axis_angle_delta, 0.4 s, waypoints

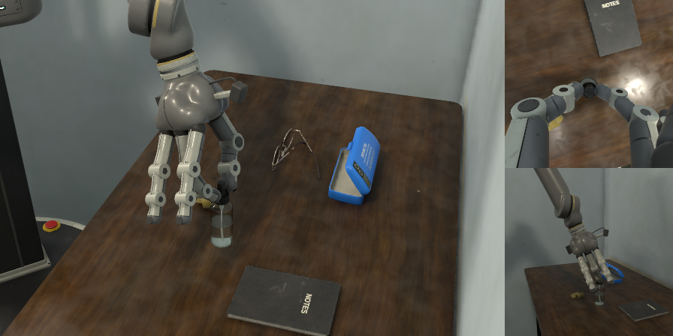R 584 306 844, 38 13 -91, 44 -90 5, 15, tips 0 -20 176, 30 117 163, 0 19 178, -30 117 163. Camera 1334 -64 1444, -72 41 -56, 49 87 1

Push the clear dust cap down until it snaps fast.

position: 0.0 0.0 -0.5; gripper: 0.1; thumb: 0.0 0.4 -0.2; index: 0.0 0.0 0.0; middle: 0.0 -0.8 -0.3; ring: 0.0 0.0 0.0
